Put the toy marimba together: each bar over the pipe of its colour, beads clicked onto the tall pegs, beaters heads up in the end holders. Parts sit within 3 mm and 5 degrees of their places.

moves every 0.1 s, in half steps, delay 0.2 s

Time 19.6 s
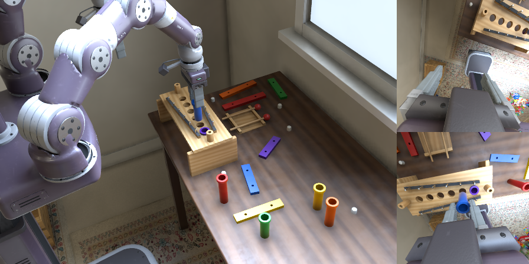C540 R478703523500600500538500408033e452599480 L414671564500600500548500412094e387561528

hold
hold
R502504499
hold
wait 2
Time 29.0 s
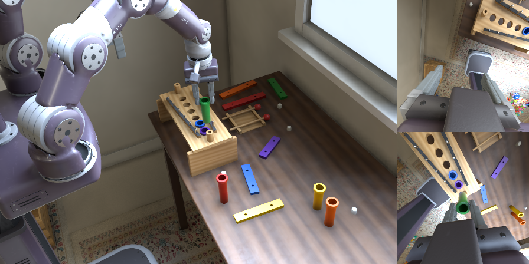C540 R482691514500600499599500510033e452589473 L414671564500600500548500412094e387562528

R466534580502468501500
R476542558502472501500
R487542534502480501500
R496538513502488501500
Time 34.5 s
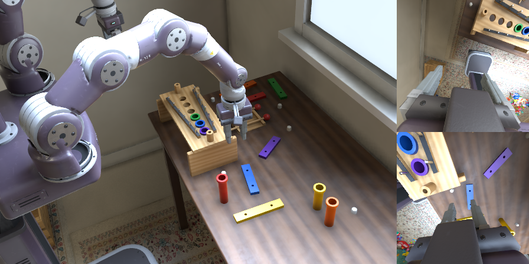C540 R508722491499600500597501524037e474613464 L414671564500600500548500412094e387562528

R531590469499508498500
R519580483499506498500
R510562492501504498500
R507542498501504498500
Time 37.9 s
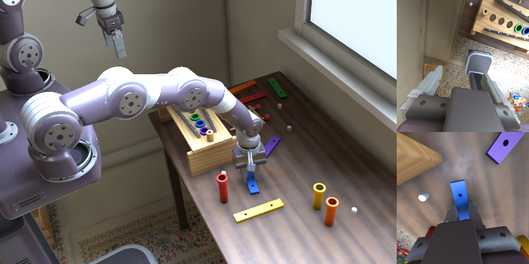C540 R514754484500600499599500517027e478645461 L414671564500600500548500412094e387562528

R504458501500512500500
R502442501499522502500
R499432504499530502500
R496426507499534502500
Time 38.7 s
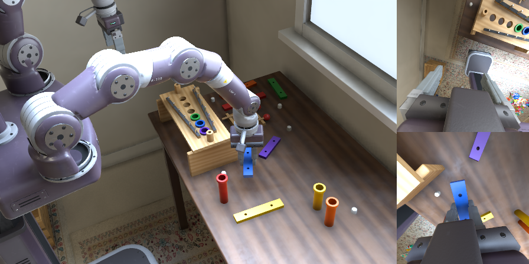C540 R513731486500600500599500487027e477619462 L414671564500600500548500412094e387562528

R475428530499538502500
R470434535499538502500
R464442540499536502500
R458448547499536502500
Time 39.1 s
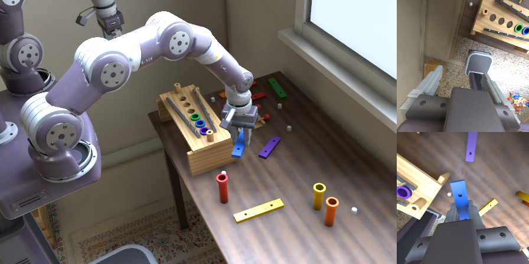C540 R508715491500600500592499461027e471606464 L414671564500600500548500412094e387562528

R453458551501536502500
R449468557501538502500
R447480558502538501500
R444490559500536500500
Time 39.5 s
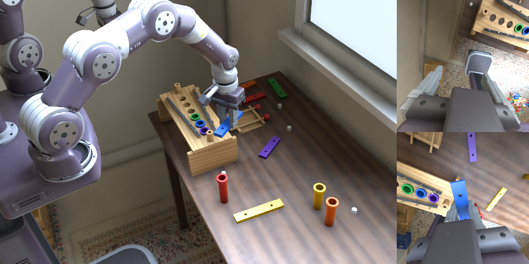C540 R498705501500600499579500438027e463598469 L414671564500600500548500412094e387562528

R444502559499536502500
R446514560501536502500
R452526555502534501500
R459536545502530501500
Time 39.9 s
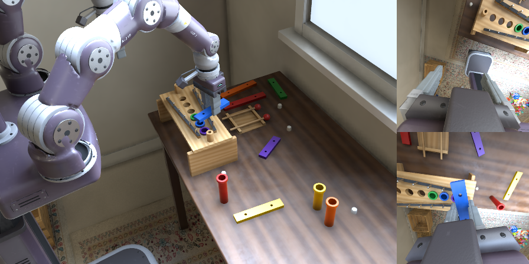C540 R486703514500600499559499420027e456599476 L414671564500600500548500412094e387562528

R473538532502524501500
R487536517502518501500
R496530507500512500500
R502524501
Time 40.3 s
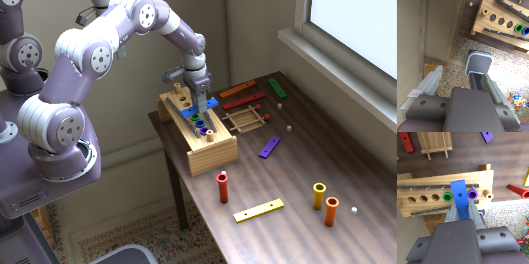C540 R478709522500600499542499409027e453605481 L414671564500600500548500412094e387562528

R504518499
R504512499
R502510501
hold
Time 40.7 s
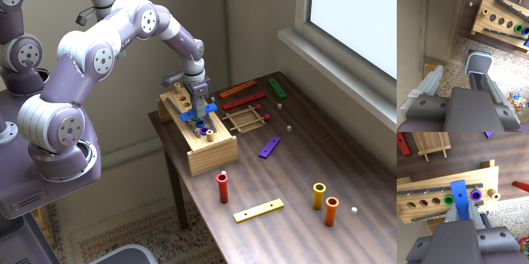C540 R478713523500600499538499408027e453607482 L414671564500600500548500412094e387562528

hold
R504504499
hold
hold
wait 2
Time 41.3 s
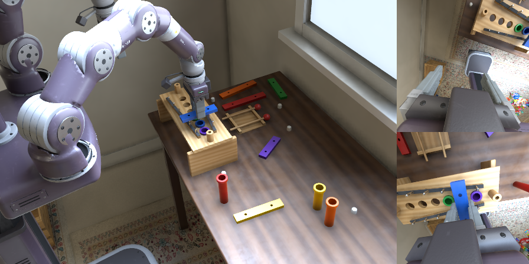C540 R478714523500600499538499408027e453608482 L414671564500600500548500412094e387562528

hold
R502502499
hold
R502502501
R502502501
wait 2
R504506501
R503508503
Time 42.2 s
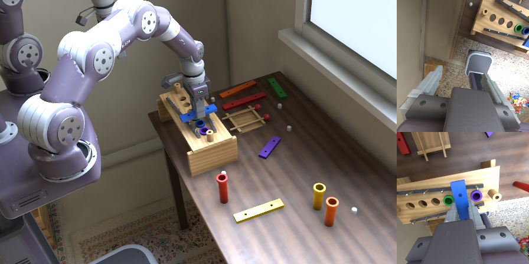C540 R478714523500600499538499408027e453608482 L414671564500600500548500412094e387562528

R501512502
R501512502
R502514501
R504516501
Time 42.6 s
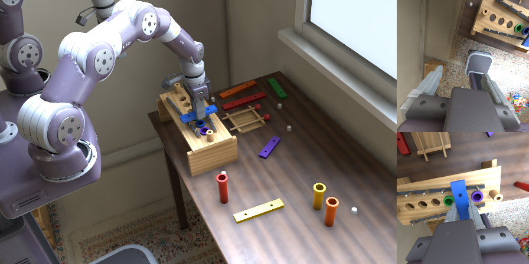C540 R478715523500600499538499408027e453609483 L414671564500600500548500412094e387562528

R504518499
R504516499
R502520499
R502522499
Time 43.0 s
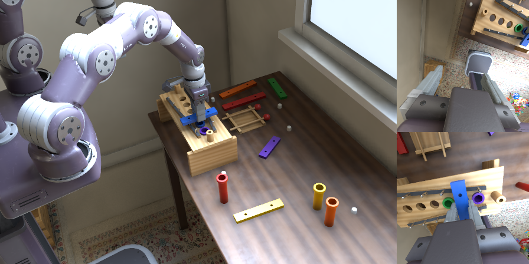C540 R478718523500600499538499408027e453611483 L414671564500600500548500412094e387562528

R502520501
R502514501
R502508501
hold
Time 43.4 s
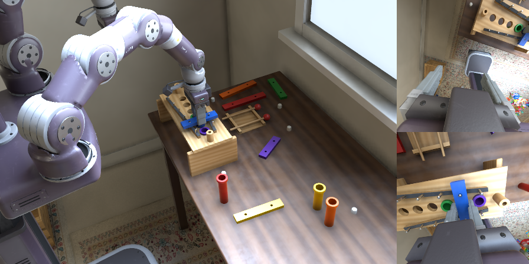C540 R478721523500600499538499408027e454614484 L414671564500600500548500412094e387562528

hold
R502504499499500502521
hold
hold
hold
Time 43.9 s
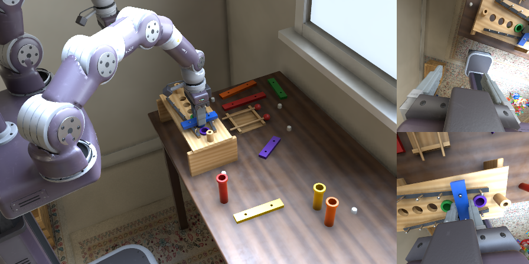C540 R478722523500600499538499408048e454614484 L414671564500600500548500412094e387562528

R504498501
R504490501
R502478499
R502468499
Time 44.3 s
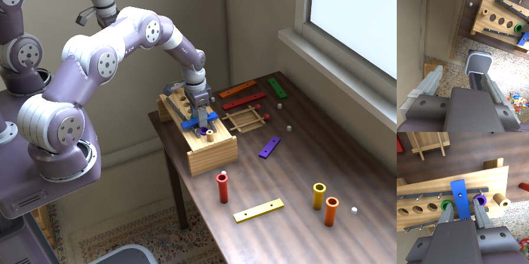C540 R478720523500600499538499408048e454614484 L414671564500600500548500412094e387562528

R504454501
R504444501
R502452499
R502476499
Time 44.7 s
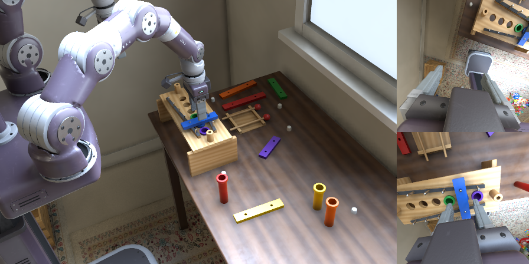C540 R478711524500600499538499408048e453606482 L414671564500600500548500412094e387562528

hold
hold
hold
hold
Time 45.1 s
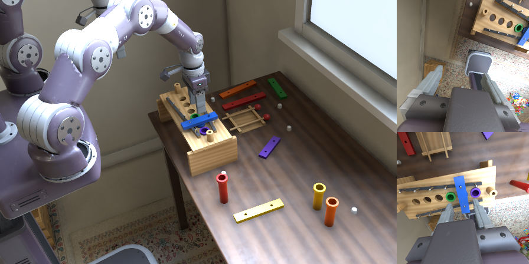C540 R478707523500600499538499408048e452603481 L414671564500600500548500412094e387562528

R502502499 B501500501
B509503507
B523508517
B537513527
B546516533
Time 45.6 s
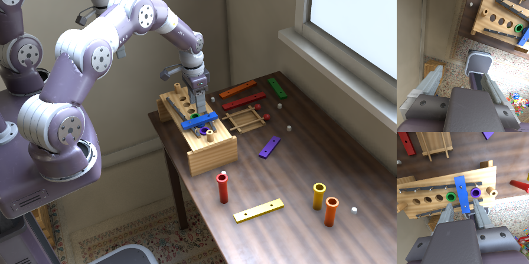C540 R478707526500600499540500408048e455603486 L413670566500600501549500413094e388562531

B547516534
B543514529
R484496496501500498500 B529510521
B512505510
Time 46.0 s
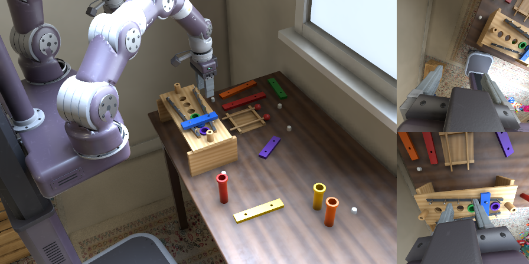C540 R486708551499600499548499412048e463603508 L419671585499600500557500418094e393561547

R491494490
hold
hold
hold
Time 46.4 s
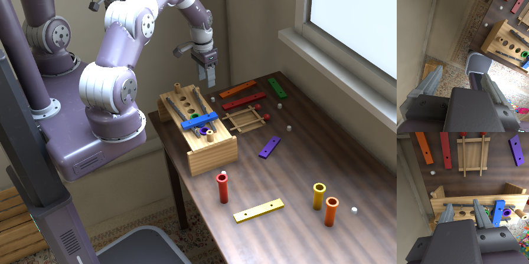C540 R485707558500600499550499414048e464602512 L416671590500600500559500419094e393561549

hold
hold
hold
hold
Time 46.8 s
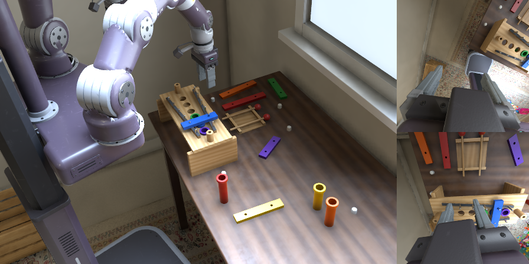C540 R486708558500600499550499414048e464603512 L417671590500600500559500419094e394561550

hold
hold
R502496481500500500508
R503488458500498500500
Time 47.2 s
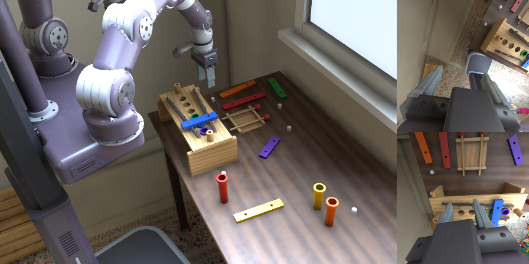C540 R485707558500600499550499414048e464603512 L416671590500600500559500419094e393561550

R506490431
R508498410500496500500
R510506395500496500500
R510512389500496500500
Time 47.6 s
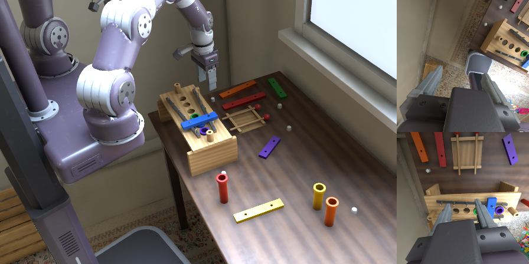C540 R486706548500600499551500414056e466595506 L416671590500600500559500419094e393561550

R511514387500496500500
R512516385498496499500
R512518385498496499500
R510520385498496499500
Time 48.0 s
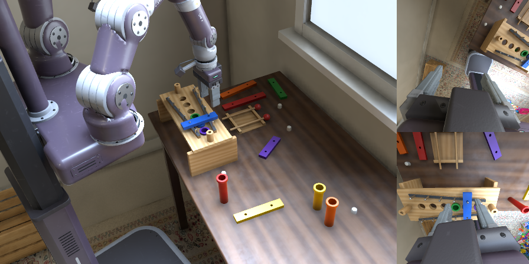C540 R488708526500600500554500416056e470589497 L417671590500600500559500419094e393561550

R511520387498496499500
R512522385498496499500
R511522387500496500500
R511524387500496500500
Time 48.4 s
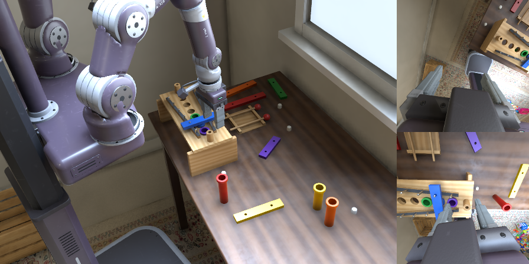C540 R490711502500600500556500417056e477587487 L417671590500600500559500419094e393561550

R511526387498496499500e536512431 Le499496497
R510526389498494499500e528516423 Le499496497
R508524405e528516429
R509520428500498500500e522512442
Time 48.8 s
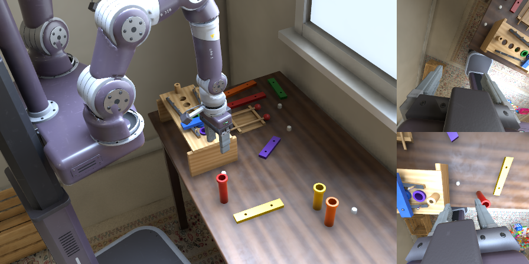C540 R492716479500600500559500419056e486590473 L417671590500600500559500419094e394561550

R510516452e515510461
R504514469498498499500e510508476
R502510486e506502492
Re503500497
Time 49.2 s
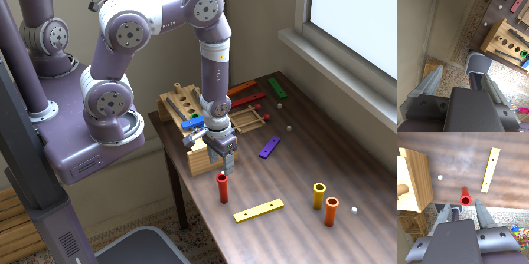C540 R493720466500600501560501420056e490593464 L417671590500600500559500419094e394561550

Le499500493
hold
hold
hold
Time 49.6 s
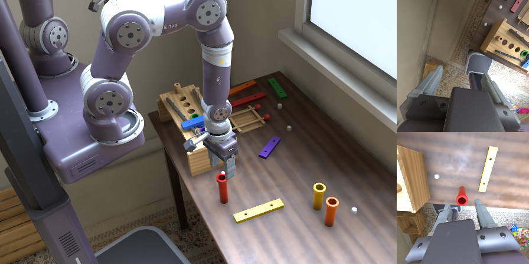C540 R493721465500600500561500421056e490594464 L417671590500600500559500419094e394561550

hold
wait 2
R497502497
R494502498
hold
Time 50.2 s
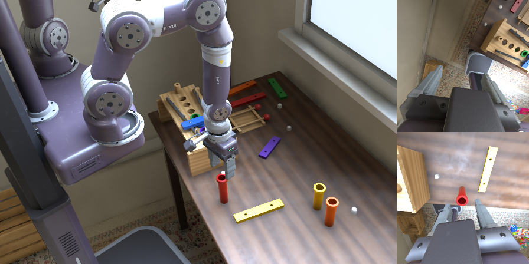C540 R493720465500600500561500420056e490594464 L417671590500600500559500419094e394561550

hold
hold
R496512498
R496524500
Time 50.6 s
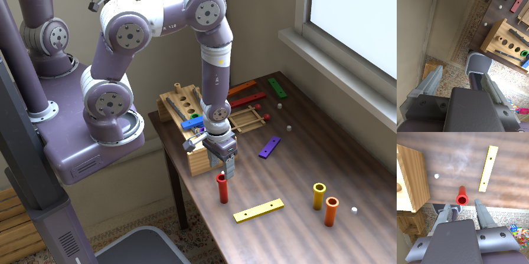C540 R493720465500600500561500420056e490594464 L417671590500600500559500419094e394561550

R495534502
R497536501
R500530500
R498522499
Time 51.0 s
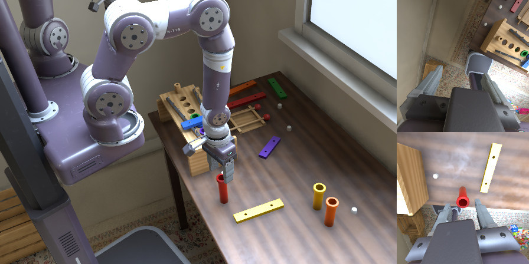C540 R492726465500600500561500420056e493600465 L417671590500600500559500419094e394561550

R498512499
R498506499
hold
hold
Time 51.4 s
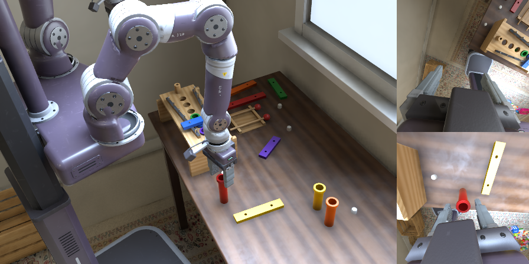C540 R492729465500600500561500420056e494603465 L417671590500600500559500419094e394561550

hold
R498502499500500500460
R498502499500500500460
R498502499500500500464
hold
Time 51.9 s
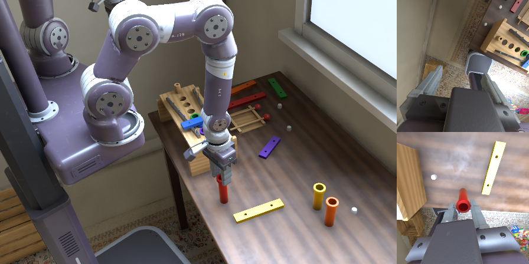C540 R492729465500600500561500420032e494603466 L417671590500600500559500419094e394561550

R498492499
R498472499500498500500
R499448502500496500500
R497426507500492500500
R493412517500490500500e462408503 Le499500497
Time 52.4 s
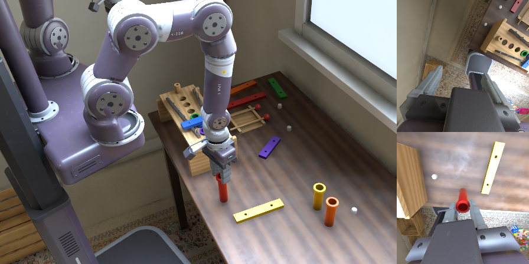C540 R492725465500600500561500421032e491597465 L417671590500600500559500419094e394561550

R486406527500488500500e454404511 Le499502497
R483406540500488500500e443406517 Le497502497
R478412556500486500500
R475422568499486502500
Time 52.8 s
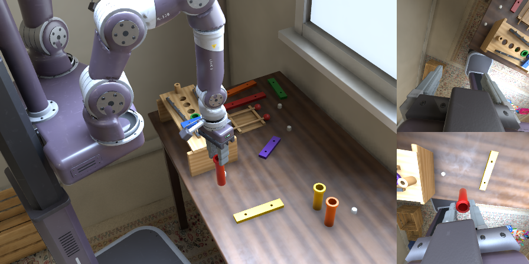C540 R491707469501600500567500426032e482578467 L417671590500600500559500419094e394562550

R471432579499486502500
R468444586501486503500
R466452594502488501500
R467462599502488501500
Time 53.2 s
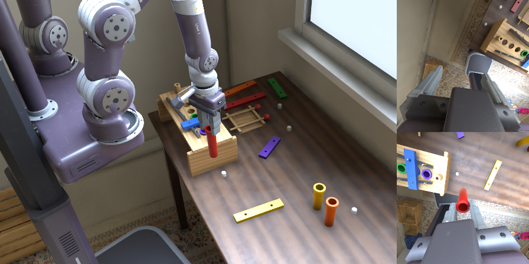C540 R486690484501600499574499433032e466567472 L417671590500600500559500419094e393562550

R464470600501486503500
R463478602503486503500
R462484604504486502500
R464490604502488501500
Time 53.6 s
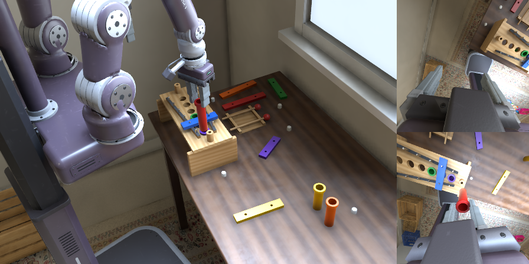C540 R479683504500600499580499440032e458565479 L417671590500600500559500419094e393562550

R464494604502488501500
R464498604502486501500
R464502604502486501500
R464508604502486501500
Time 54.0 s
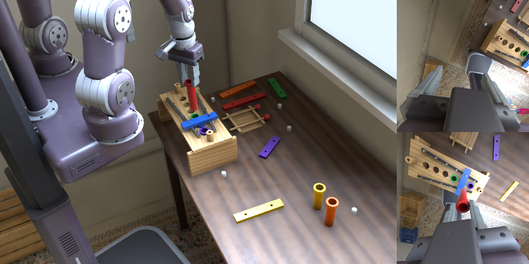C540 R473680526501600499585499447032e453569490 L417671590500600500559500419094e393562550

R462512604502488501500
R465514598504488502500
R469516587504488502500
R477518569502490501500
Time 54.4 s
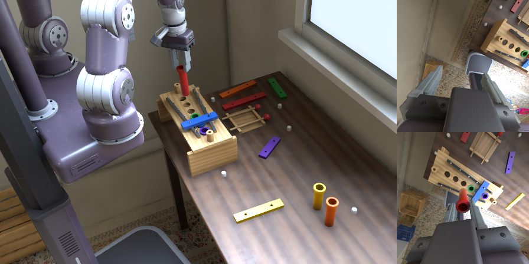C540 R465682548500600499590499456032e450577502 L417671590500600500559500419094e393562550

R483518549502494501500
R490518528
R493518510503498499500
R497516501
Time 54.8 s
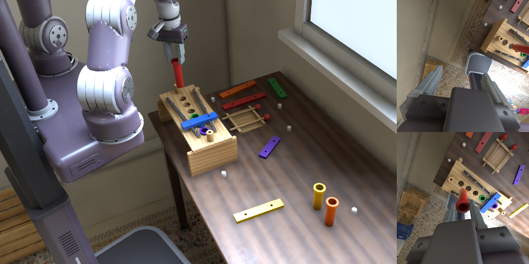C540 R461685561500600499592500461032e449585509 L416671590500600500559500419094e393562550

R499512497
R501508498
R501506498
hold
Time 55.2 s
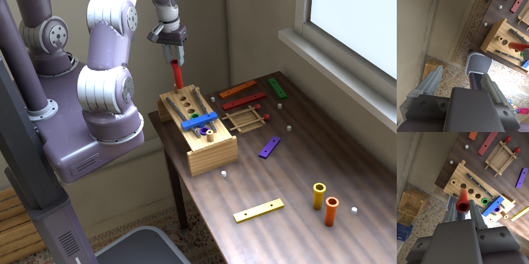C540 R461688562500600500592500462032e448586510 L416671590500600500559500419094e393562550

R500502496
hold
hold
hold
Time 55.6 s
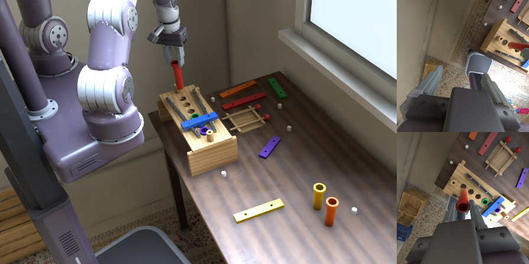C540 R461688562500600500592500462032e449586510 L416671590500600500559500419094e393562550

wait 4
R503524499
R506546501
R506548501
R503532499
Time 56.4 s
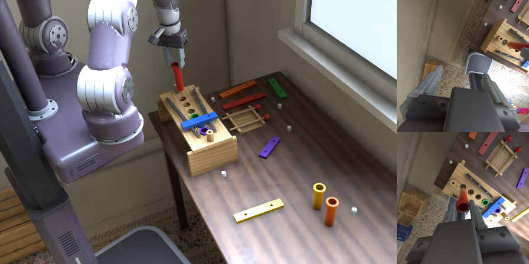C540 R461693562500600500592500462032e449589512 L416671590500600500559500419094e393562550

R499520497
R499514497
R499514497
R499514497
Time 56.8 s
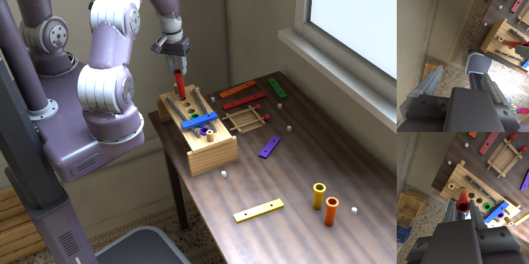C540 R462698562500600500592500462032e450593513 L416671590500600500559500419094e393562550

R499514497
R501514498
R501522498
R499532497
